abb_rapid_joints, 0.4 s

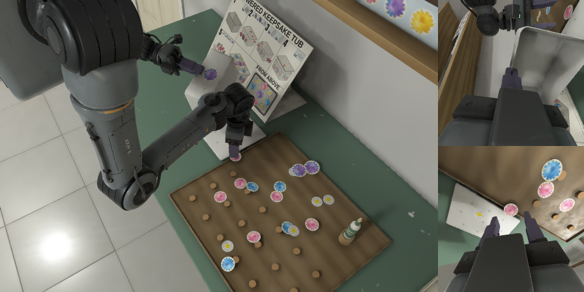R joints -13 2 -11 103 18 -89 46, 352 -210 70, 0 0 -100, -80 -59 0, 55. L joints 34 45 -96 98 22 22 -64, 385 -2 221, 35 -94 -5, 25 14 -96, 2. Torso joints 607. Base. Camera -89 -654 923, 38 45 -81, 76 -66 -1
T_ROB_R: MoveAbsJ [-12.7,2.3,-10.7,102.6,18.4,-89.4,46.0], vmax, fine, tool0;
T_ROB_R: g_MoveTo 54.9;
T_ROB_L: MoveAbsJ [34.3,44.5,-95.9,98.4,22.0,21.5,-64.4], vmax, fine, tool0;
T_ROB_L: g_MoveTo 1.8;
Set_torso [606.8];
Set_base [0.0,0.0,0.0];

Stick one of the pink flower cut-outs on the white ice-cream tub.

T_ROB_R: MoveAbsJ [-12.8,1.8,-10.2,101.6,18.2,-88.4,45.7], vmax, fine, tool0;
T_ROB_L: MoveAbsJ [34.2,44.5,-95.9,98.3,22.0,21.6,-64.4], vmax, fine, tool0;
T_ROB_L: g_MoveTo 0.4;
Set_base [-0.1,0.1,0.0];
